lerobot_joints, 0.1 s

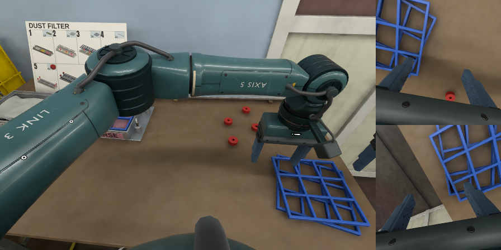R joints 79 82 -77 111 -90 93 -138, 385 -407 107, 0 0 -100, 23 97 0, 83. L joints 95 -16 -93 68 -84 88 -97, 395 -171 109, 0 0 -100, 0 100 0, 83. Torso joints 270. Base. Head 6 43. Camera 112 8 464, 73 7 -68, 10 -100 0
{"right_j1.pos": 79.4, "right_j2.pos": 81.8, "right_j3.pos": -76.5, "right_j4.pos": 110.7, "right_j5.pos": -90.2, "right_j6.pos": 93.4, "right_j7.pos": -138.2, "right_grip.pos": 75, "left_j1.pos": 94.6, "left_j2.pos": -16.0, "left_j3.pos": -93.2, "left_j4.pos": 67.7, "left_j5.pos": -84.0, "left_j6.pos": 87.7, "left_j7.pos": -96.7, "left_grip.pos": 75, "t1.pos": 270.4, "forward.pos": 0.0, "left.pos": 0.0, "turn_left.pos": 0.0, "pan.pos": 5.6, "tilt.pos": 43.0}

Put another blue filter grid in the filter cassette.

{"right_j1.pos": 79.4, "right_j2.pos": 81.8, "right_j3.pos": -76.5, "right_j4.pos": 110.6, "right_j5.pos": -90.2, "right_j6.pos": 93.4, "right_j7.pos": -138.2, "right_grip.pos": 75, "left_j1.pos": 94.6, "left_j2.pos": -16.0, "left_j3.pos": -93.2, "left_j4.pos": 67.7, "left_j5.pos": -84.0, "left_j6.pos": 87.7, "left_j7.pos": -96.8, "left_grip.pos": 75, "t1.pos": 270.4, "forward.pos": -4.4, "left.pos": -28.9, "turn_left.pos": 0.0, "pan.pos": 5.6, "tilt.pos": 43.0}
